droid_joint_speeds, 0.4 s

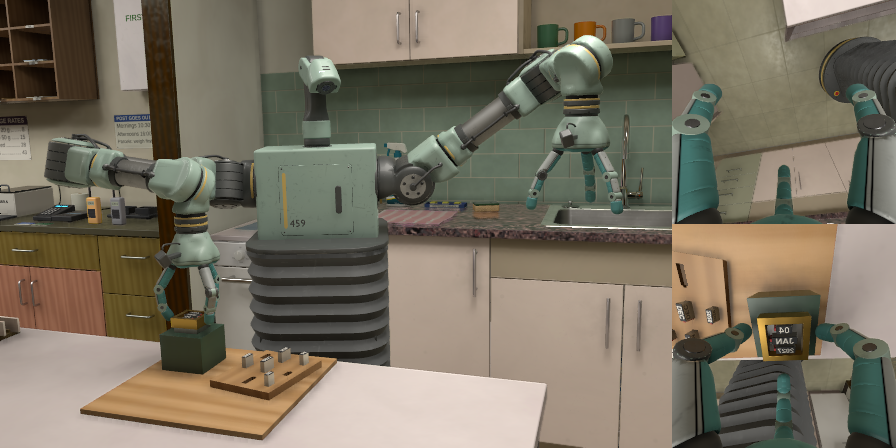R joints 108 45 -105 122 -112 98 4, 417 -199 106, 2 0 -100, -75 -66 -1, 81, tips 0 -49 147, 42 24 147, -42 24 147. L joints -11 128 12 90 -87 107 -117, 396 494 290, 0 0 -100, 0 -100 0, 142, tips 0 82 147, 71 -41 147, -71 -41 147. Torso joints 337. Camera 1620 144 463, -98 -7 -16, -6 100 -3

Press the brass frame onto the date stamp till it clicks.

[0.26, -0.02, 0.07, -0.19, 0.20, 0.23, -0.28, 0.43, 0.000, 0.000, 0.000, 0.000, 0.000, 0.000, 0.000, 0.000, 0.000, 0.00, 0.00, 0.00, 0.00, 0.00, 0.00, 0.00, 0.00, 0.000, 0.000, 0.000, 0.000, 0.000, 0.000, 0.000, 0.000, 0.000, 0.000]
